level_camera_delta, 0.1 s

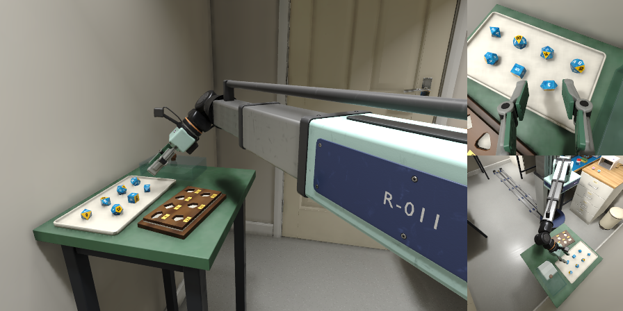R -226 257 716, -72 67 -17, -22 0 97, 44. Base. Camera 337, -1 31 95, 100 2 0

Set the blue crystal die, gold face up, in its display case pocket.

R489508501500500501500 B500500500
